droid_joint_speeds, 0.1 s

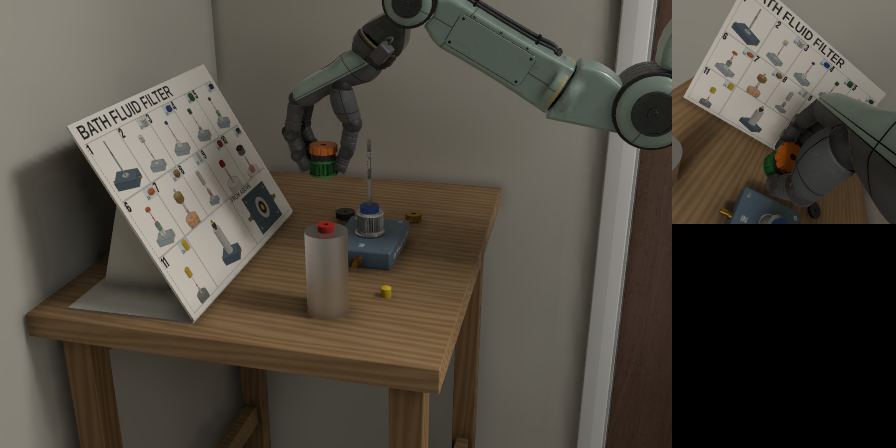R joints -10 22 98 -4 -82 6, 701 116 171, 1 0 -100, 100 6 1, 33, tips 19 30 149, 28 82 151, 5 82 150, -16 75 145. Torso joints 770. Base. Camera 223 1148 522, 38 -85 -37, -92 -40 -2

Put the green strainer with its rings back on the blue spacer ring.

[0.32, -0.05, 0.55, 0.19, -0.49, -0.28, 0.84, 0.000, 0.000, 0.000, 0.000, 0.000, 0.000, 0.000, 0.000, 0.000, 0.000, 0.000, 0.000, 0.000, 0.000, 0.000, 0.00]
